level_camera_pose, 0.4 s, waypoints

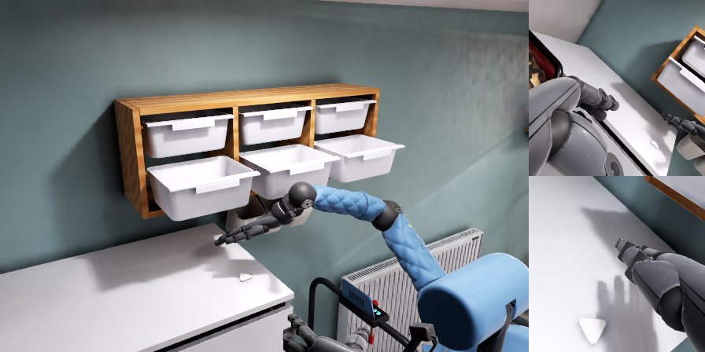R -36 564 975, -16 97 -20, -94 -8 34, 28, tips 58 103 74, 33 143 97, 6 153 101, -22 144 97. L 105 454 556, 7 28 96, 100 2 -8, 96, tips 17 13 122, 29 -106 124, 6 -107 125, -18 -107 121. Camera 1827, 0 32 95, 100 0 0
R491641494484597480406492534028t500500500i500500500m500500500r500500500 L526614389507528596600502492096t500500500i500500500m500500500r500500500

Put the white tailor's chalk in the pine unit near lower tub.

R491643495484597480406491534027t499500500
